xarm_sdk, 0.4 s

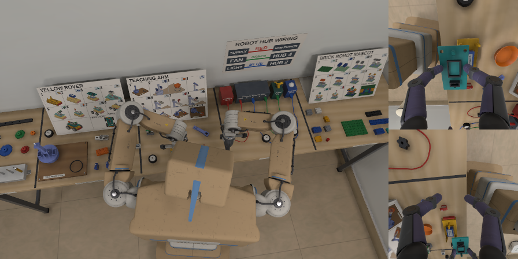R 362 -139 125, 0 -1 -100, -100 -7 0, 45, tips 0 -31 146, 0 31 146. L 303 96 113, -1 0 -100, 98 20 -1, 40, tips 0 29 146, 0 -28 147. Base. Camera -168 -1 1437, 42 2 -91, 6 -100 1
right.set_servo_cartesian([362.2, -139.2, 125.0, 179.8, -0.6, -85.9])
right.set_gripper_position(304)
right.move_thumb(0.0, -31.1, 146.0)
right.move_index(0.0, 30.6, 146.5)
left.set_servo_cartesian([303.3, 95.9, 112.8, -179.3, -0.4, 101.5])
left.set_gripper_position(273)
left.move_thumb(0.0, 28.7, 146.0)
left.move_index(0.0, -28.3, 147.0)
base.move(0.0, 0.0, 0.0)

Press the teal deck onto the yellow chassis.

right.set_servo_cartesian([362.1, -138.7, 125.1, 179.7, -0.5, -85.9])
right.move_index(0.0, 30.8, 146.9)
left.set_servo_cartesian([304.4, 96.3, 104.5, -179.3, -0.4, 101.5])
left.set_gripper_position(172)
left.move_thumb(0.0, -9.5, 127.4)
left.move_index(0.0, 24.2, 114.6)
base.move(-0.2, -0.2, 0.0)
